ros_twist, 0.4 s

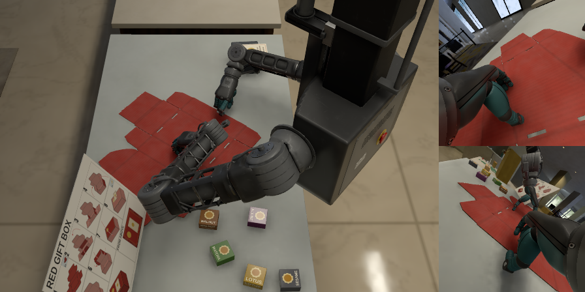R 513 -157 19, -7 25 -97, -26 93 26, 26, tips 16 18 107, 16 75 108, 6 43 74, -10 40 66. L 479 66 16, 2 -7 -100, -99 -16 -1, 73, tips 15 -1 124, 21 -90 126, 3 -87 124, -12 -91 122. Base. Camera -321 872 1416, 41 -49 -77, -76 -65 1

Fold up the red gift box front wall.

right_twist: {linear: {x: -0.001, y: 0.003, z: -0.016}, angular: {x: 0.00, y: 0.00, z: 0.00}}
right_gripper: {position: 0.026}
right_thumb: {thumb_x: 0.000, thumb_y: 0.000, thumb_z: 0.000}
right_index: {index_x: 0.000, index_y: 0.000, index_z: 0.000}
right_middle: {middle_x: 0.000, middle_y: 0.000, middle_z: 0.000}
right_ring: {ring_x: 0.000, ring_y: 0.000, ring_z: 0.000}
left_twist: {linear: {x: 0.001, y: -0.001, z: -0.008}, angular: {x: 0.00, y: 0.00, z: 0.00}}
left_gripper: {position: 0.073}
left_thumb: {thumb_x: 0.001, thumb_y: -0.004, thumb_z: 0.002}
left_index: {index_x: 0.000, index_y: 0.000, index_z: 0.000}
left_middle: {middle_x: 0.003, middle_y: -0.006, middle_z: 0.004}
left_ring: {ring_x: 0.000, ring_y: 0.000, ring_z: 0.000}
cmd_vel: {linear: {x: 0.000, y: 0.000}, angular: {z: 0.000}}
